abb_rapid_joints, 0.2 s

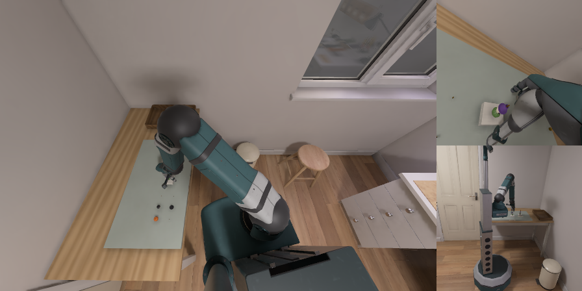R joints -47 46 119 -22 0, 396 383 100, 0 0 -100, 68 73 0, 71, tips 15 -11 123, 16 106 124, 6 44 76. Torso joints 751. Base. Camera 10 159 892, 55 -11 -83, -20 -98 0
MoveAbsJ [-47.0,46.3,119.2,-22.5,0.0], vmax, fine, tool0;
g_MoveTo 71.1;
Set_thumb [14.9,-11.5,123.2];
Set_index [15.6,105.6,123.8];
Set_middle [6.3,43.7,75.7];
Set_torso [751.4];
Set_base [0.0,0.0,0.0];

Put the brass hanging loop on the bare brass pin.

MoveAbsJ [-47.0,45.3,119.8,-22.0,-0.1], vmax, fine, tool0;
g_MoveTo 59.7;
Set_thumb [14.9,-0.5,124.2];
Set_index [14.6,94.6,124.8];
Set_middle [6.2,43.3,75.1];
